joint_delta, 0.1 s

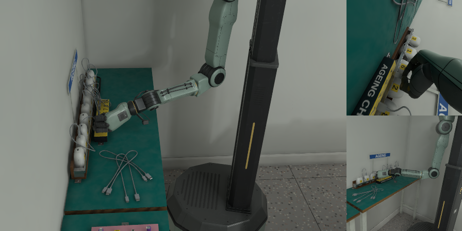R joints -45 -2 94 -42 -23 -33, 565 339 76, 92 -16 -35, 18 98 2, 0, tips 21 47 129, 25 64 132, 8 54 75, -13 52 67. Torso joints 695. Base. Camera 45 1732 1114, 11 -82 -56, -99 -15 4

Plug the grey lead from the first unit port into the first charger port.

R504507510580466427500t503510495i502491494m500500500r500500501 B500500500
